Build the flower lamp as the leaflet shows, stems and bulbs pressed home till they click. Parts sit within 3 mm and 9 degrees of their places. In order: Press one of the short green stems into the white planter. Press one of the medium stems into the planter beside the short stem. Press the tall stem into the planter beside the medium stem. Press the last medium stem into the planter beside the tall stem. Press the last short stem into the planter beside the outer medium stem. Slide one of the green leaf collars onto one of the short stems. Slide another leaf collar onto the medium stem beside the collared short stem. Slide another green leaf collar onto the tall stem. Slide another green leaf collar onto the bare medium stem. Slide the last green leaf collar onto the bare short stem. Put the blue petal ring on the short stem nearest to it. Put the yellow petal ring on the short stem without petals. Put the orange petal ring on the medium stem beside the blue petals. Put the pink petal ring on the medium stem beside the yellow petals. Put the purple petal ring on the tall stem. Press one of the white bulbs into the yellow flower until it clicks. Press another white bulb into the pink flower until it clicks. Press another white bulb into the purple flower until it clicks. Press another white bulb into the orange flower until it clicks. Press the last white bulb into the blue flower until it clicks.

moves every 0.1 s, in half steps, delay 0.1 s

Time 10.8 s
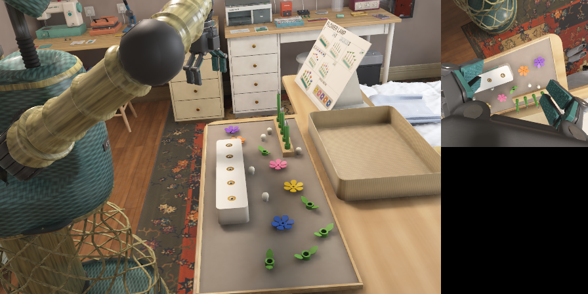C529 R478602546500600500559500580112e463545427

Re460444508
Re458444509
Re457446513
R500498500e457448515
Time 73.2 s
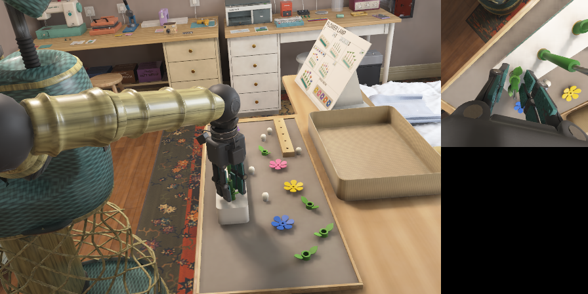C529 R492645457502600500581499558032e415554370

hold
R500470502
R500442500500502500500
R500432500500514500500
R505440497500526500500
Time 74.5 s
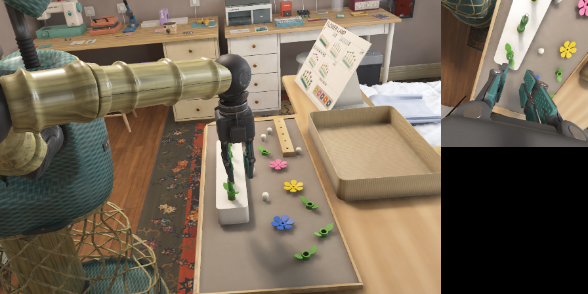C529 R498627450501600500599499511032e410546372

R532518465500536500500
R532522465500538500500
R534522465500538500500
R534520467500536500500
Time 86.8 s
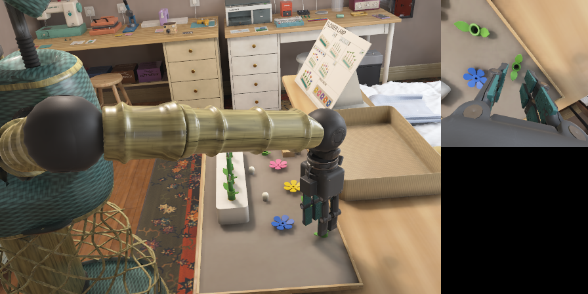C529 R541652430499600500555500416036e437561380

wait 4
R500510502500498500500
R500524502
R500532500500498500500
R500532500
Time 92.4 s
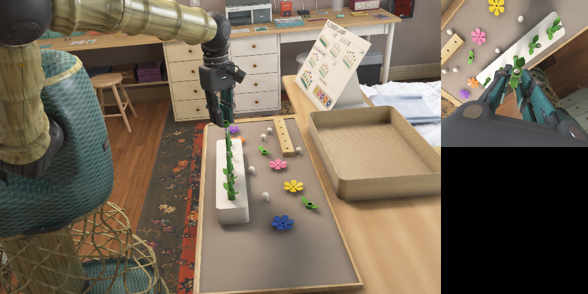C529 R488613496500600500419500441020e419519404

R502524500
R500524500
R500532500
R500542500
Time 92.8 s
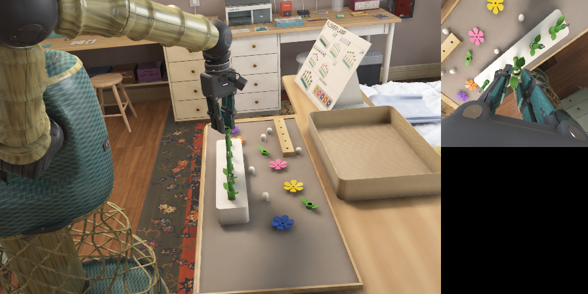C529 R489618495500600500419500441020e421520405

R500554502
R500560500
R498562500
R498560500
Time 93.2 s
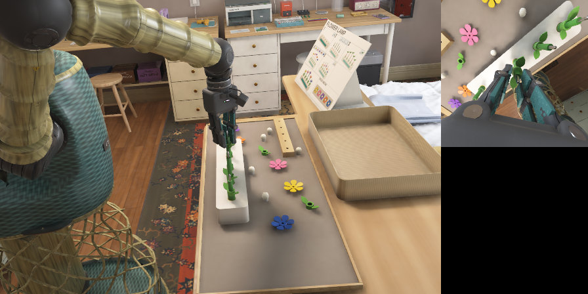C529 R489630496500600500419500441020e425522406

R500554500
R500544500
R500530500
R500516500
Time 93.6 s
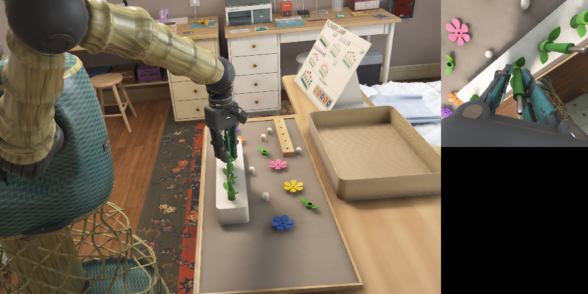C529 R489641496500600500419500441020e431524408

R498506500
hold
R500500500
hold
R500500500500500500512
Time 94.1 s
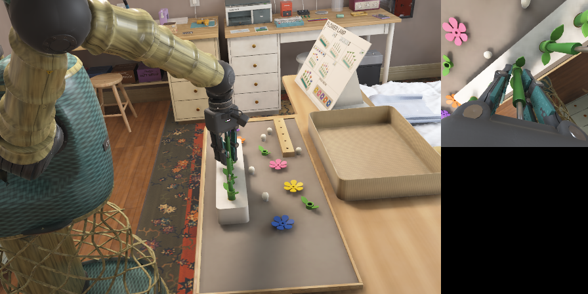C529 R488643496500600500419500441020e432524409

hold
hold
hold
hold
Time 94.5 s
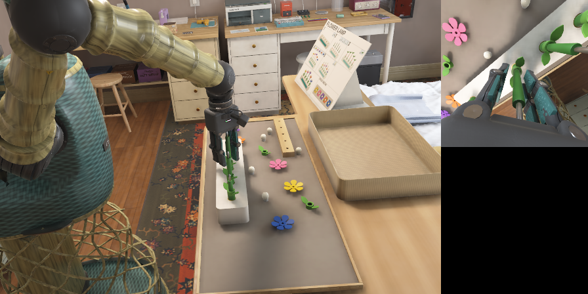C529 R489643495500600500419500441033e432524408

hold
R500466502
R500430502
R498406502
R498400500
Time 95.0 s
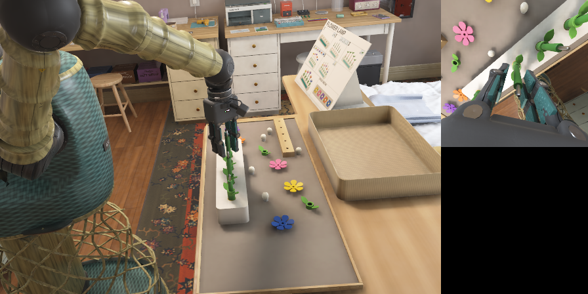C529 R488633496500600500419500441033e428523407

R502410500
R502428500
R502452502500494502500
R502470500500486502500e498508489
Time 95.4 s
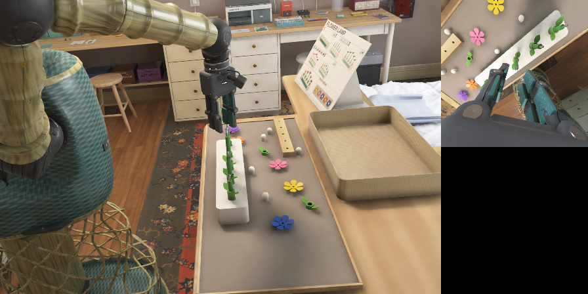C529 R488615495500600500420500441033e420519405

R505486497500476500500e506516485
R509494493500466500500e513520482
R513500492500462500500e517524480
R518506489500462500500e519528481
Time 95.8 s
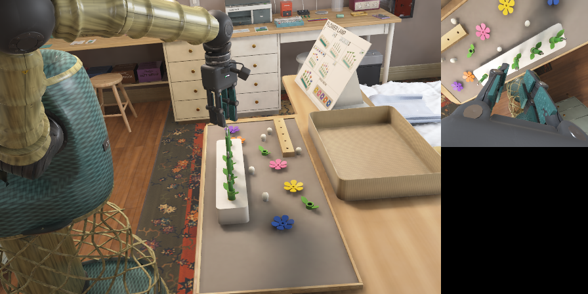C529 R490612494500600500433500425033e420521402

R521510485500462500500e519530481
R523512483500462500500
R527516482500460500500
R532520479498460500500
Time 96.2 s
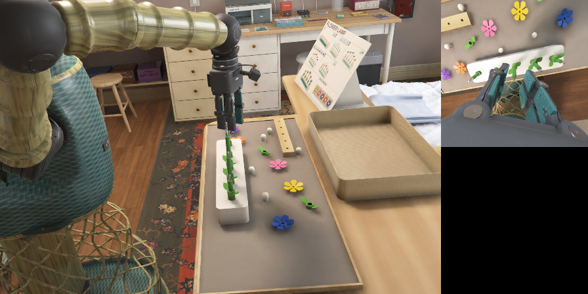C529 R495614491500600500458500409033e425528398

R534524477500464500500
R532524477500464500500
R527520480500462498500
R525516484500462498500
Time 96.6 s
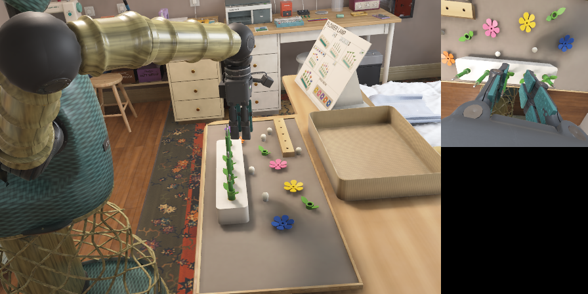C529 R502619486499600500485500401033e430535394

R523516485500462500500
R523518485498462500500
R523518485500462500500
R523514485500462500500
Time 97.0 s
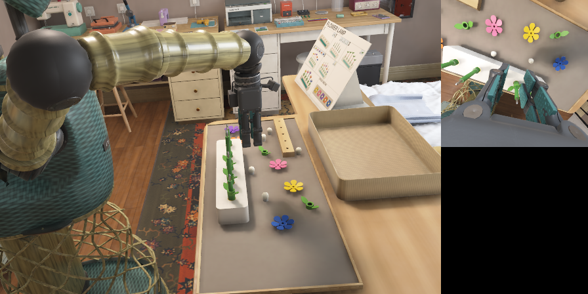C529 R507623483500600500515500401033e433541391

R521514483500462498500
R521516485500462498500
R521516485500462500500
R523516485500462500500
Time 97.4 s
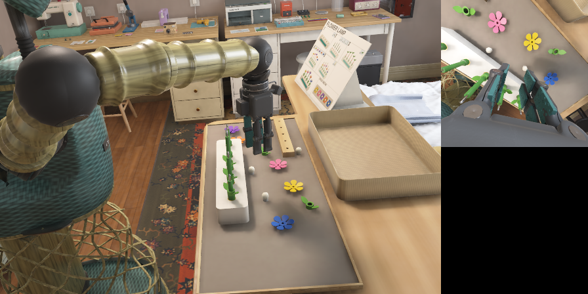C529 R512626479500600500542500409033e435546389

R523516485500462500500
R521516485500462500500
R523516485500462498500
R523516485500462498500
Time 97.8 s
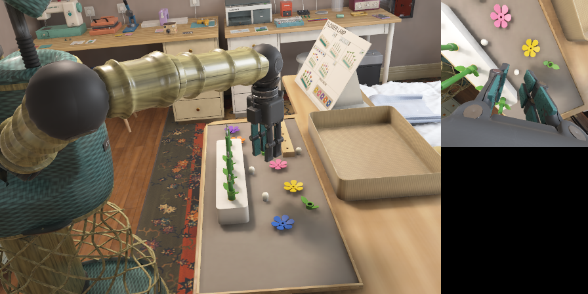C529 R517630476500600500567501426033e438551387

R521516485498462500500
R521516485498462500500
R522514487500462500500
R523516485500462500500
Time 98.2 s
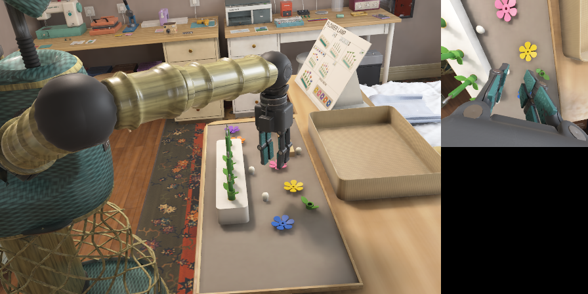C529 R522634472500600500585500448033e440556386

R523518485500462500500
R523516483500460500500
R523518483500462498500
R527520482500462498503
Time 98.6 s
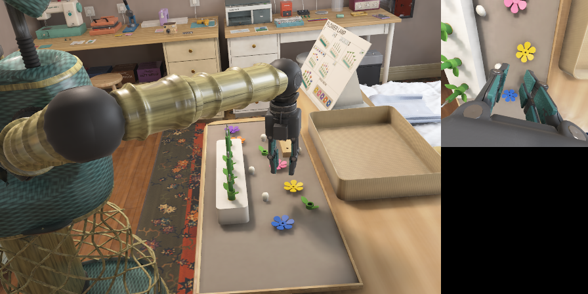C529 R527637469499600500597501475033e443560385

R530522478500462500500
R532524477500462500500
R532526479500462500500
R529526480498462498500
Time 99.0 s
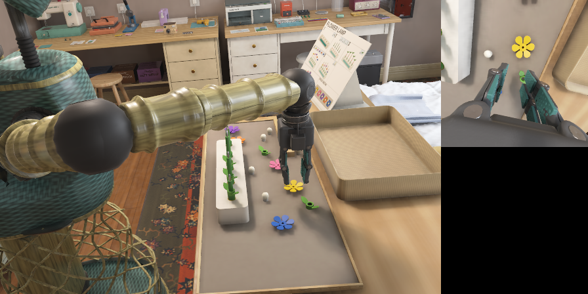C529 R534642464499600501600501504036e445565385

R527524482498462498500
R523522485500462500500
R518520489500462500500
R514520490500462498500
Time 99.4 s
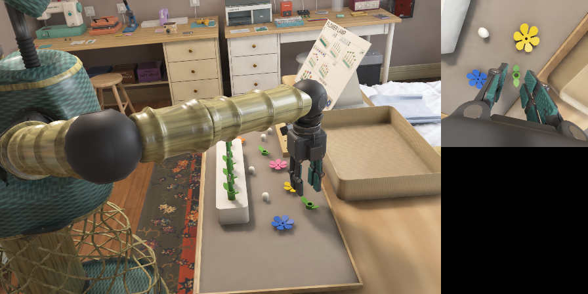C529 R539648460499600500595500533036e448570385

R509516493500462498500
R505514495500466500500
R502510498498478500500
hold
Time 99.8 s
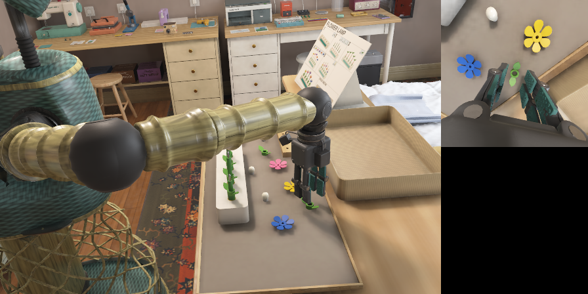C529 R541652458500600500583500556036e449573384

R500498502
hold
hold
hold
hold
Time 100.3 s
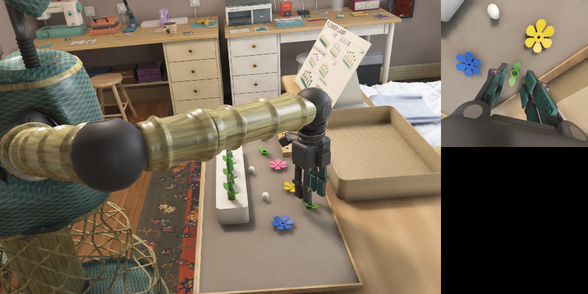C529 R541652459500600500582500557036e449573384

hold
R500512500e503514496
R502526500e505518497
R502536500
R500536502
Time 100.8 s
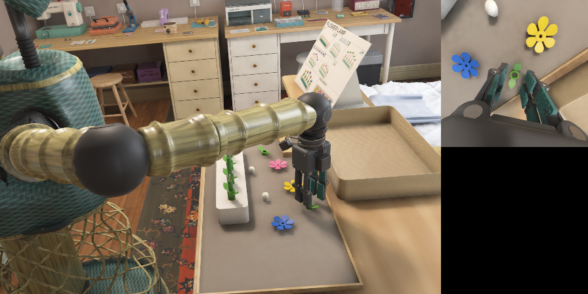C529 R542655458500600500582500557036e450576384

R498526502
hold
R500502500
R500500502500500500465
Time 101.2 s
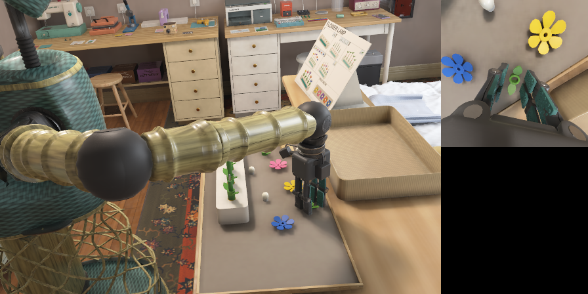C529 R541660458500600500582500557036e451578384

R500500502
hold
hold
hold
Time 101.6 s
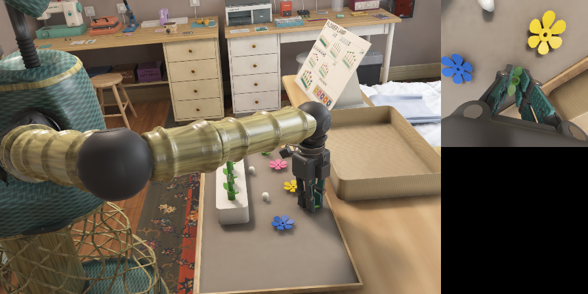C529 R542660459500600500582500557016e451578384

hold
R500468500
R495438503
R476424524
R456430548
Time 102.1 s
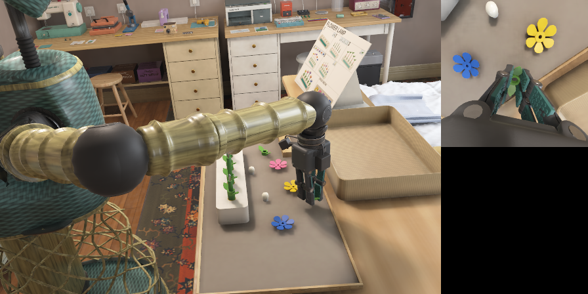C529 R541652459500600500582500557016e449575384

R442440562
R434450569
R432454570
R432454570
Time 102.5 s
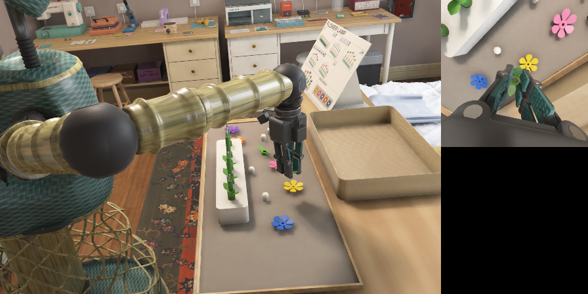C529 R528639472501600499582500557016e447567385

R432456570502498502500
R432456572
R432456572
R432456570
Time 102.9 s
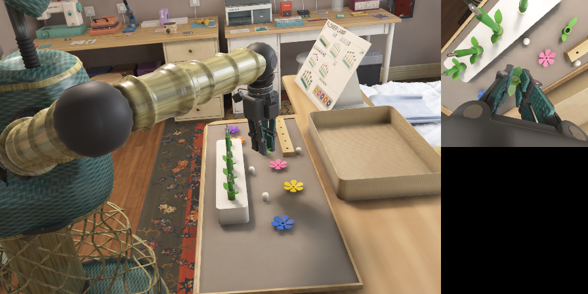C529 R513630487501600500581500558016e445560388

R432458568
R437460565
R444468558
R451476551
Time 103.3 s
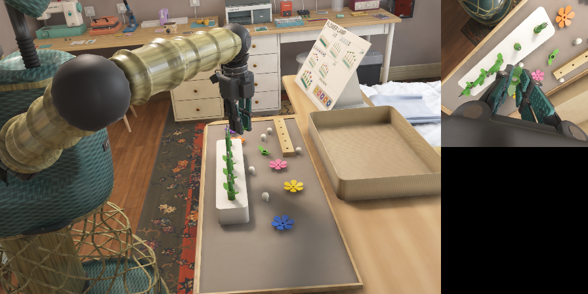C529 R499621501501600500581500558016e445552394

R461488542e509488520
R470498534
R480508521
R490510511
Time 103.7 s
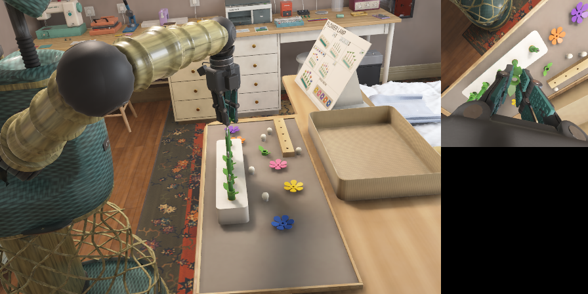C529 R491619509500600500581500558016e446548398

R497506504500498500500
R500502500
hold
hold
hold
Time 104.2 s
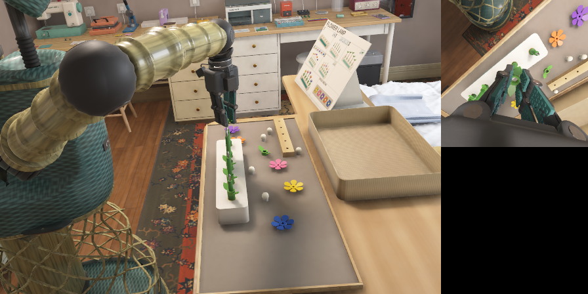C529 R490620510500600500581500559016e447548399

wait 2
R502508500
R504516501
R502522500
R500524500
R500534500
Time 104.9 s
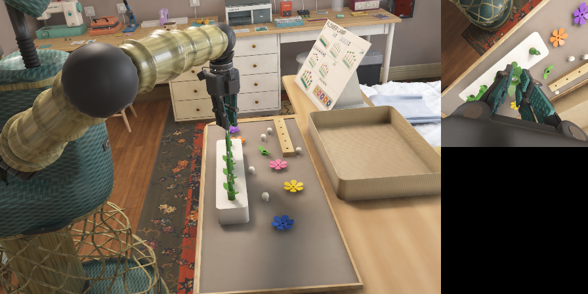C529 R491623510500600500581500559016e448549399

R500546500
R500558500
R500562502
R500558502
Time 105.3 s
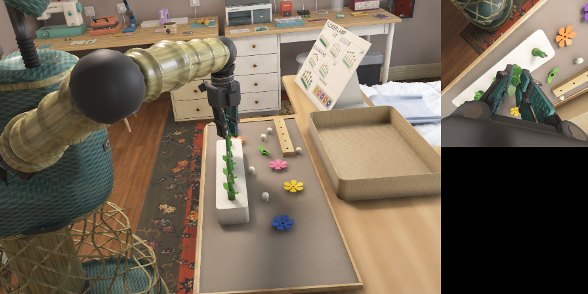C529 R491633510500600500581500559016e450552399

R500548502
R500532500
R500518500
hold
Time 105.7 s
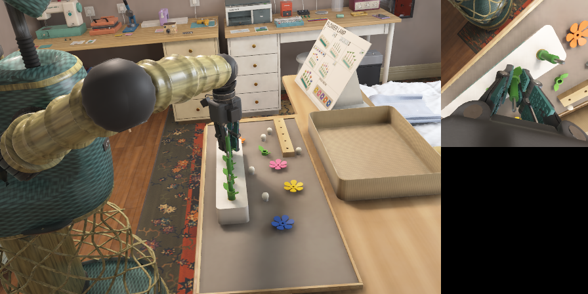C529 R491643510500600500581500559016e453556400

hold
hold
R500500500500500500516
hold
hold
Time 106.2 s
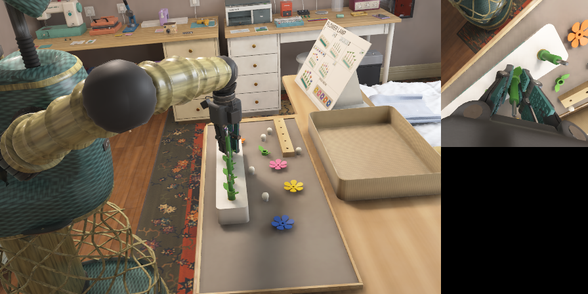C529 R491644510500600500581500559018e453556400

hold
hold
hold
R500470502
R500438502500502500500
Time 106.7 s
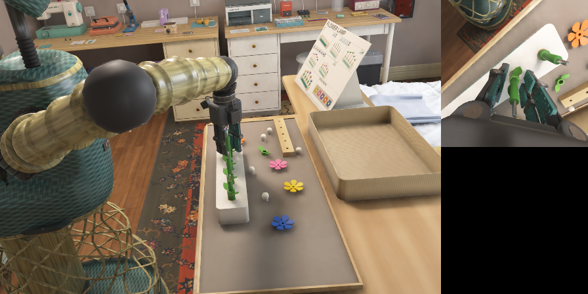C529 R491644510500600500581500559032e453556400

R500412502
R505402505500502500500
R521406518500502500500
R542420531500504502500
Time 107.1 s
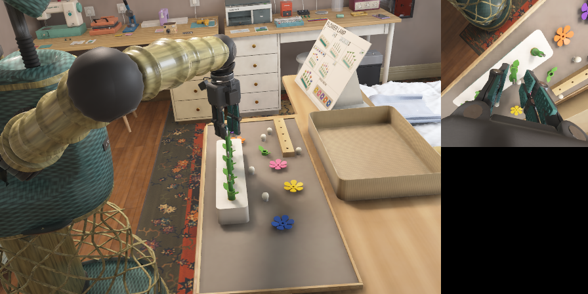C529 R491627510501600500582499558032e449550399

R563454549500504502500
R576490557500504500500
R580524559
R576544555500502498503
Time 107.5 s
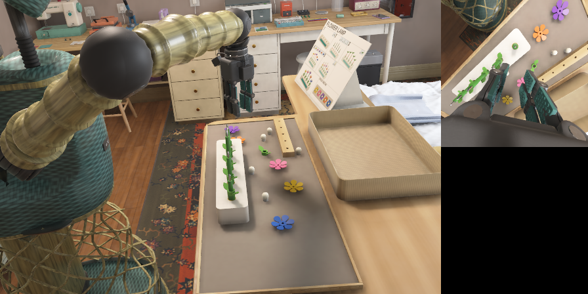C529 R503616519499600500583500556032e454545411

R562568544500504498500
R545586534
R527596521500502498500
R513596510500502498500
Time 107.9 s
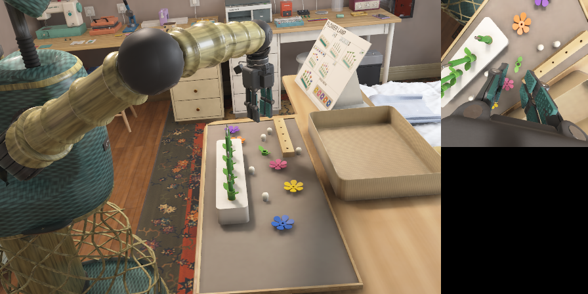C529 R517629529499600500584501554035e465551423

R504586503
R500570500500502498500
R498550500
R500530500
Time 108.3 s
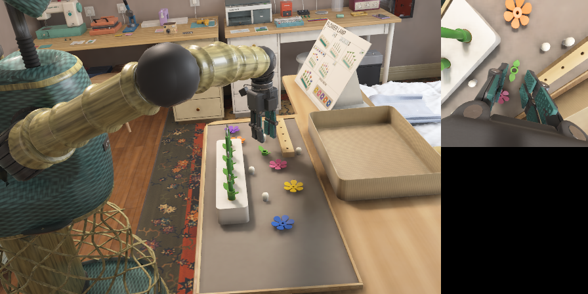C529 R518647530500600500585500553035e470558425

R500514500
hold
hold
hold
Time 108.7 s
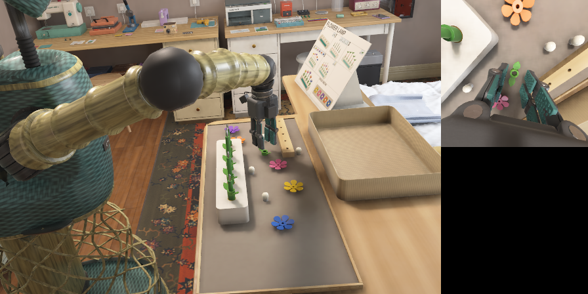C529 R518652530500600500585500552035e471560426

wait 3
R500510500
R500524500
R500536500
R500538500
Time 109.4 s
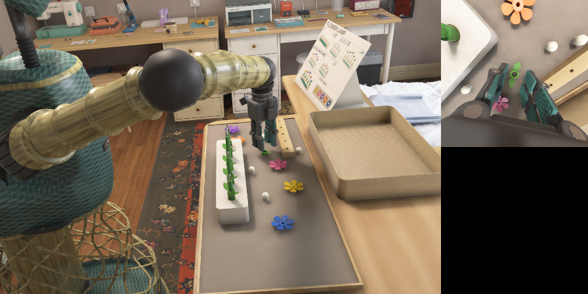C529 R519654530500600500585500552035e471561426

R500526500
R500512500
hold
hold
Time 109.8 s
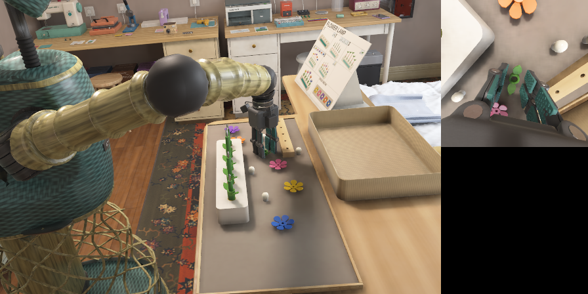C529 R519660530500600500585500552035e473563426

R500498502500500500465
hold
hold
R500500500
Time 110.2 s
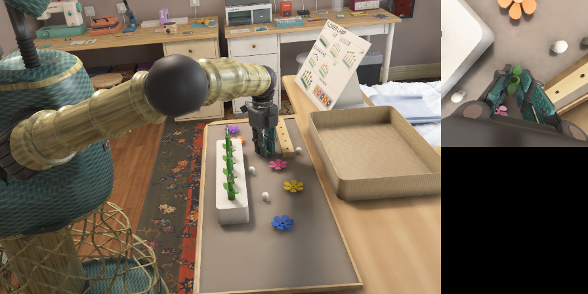C529 R519660530500600500585500552016e473563426

hold
hold
R500470500
R498440500500498500500
R488414500500496500500
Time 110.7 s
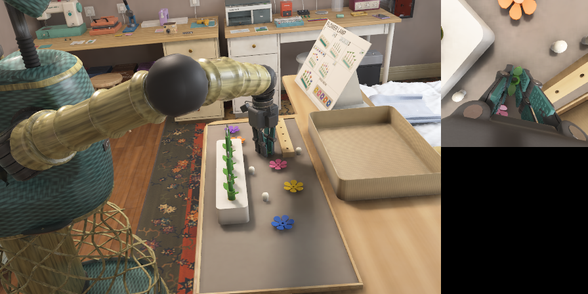C529 R519658530500600500585500552016e472562426

R478406499
R464408498500496502500
R448416496500496502500
R436432494500496502500
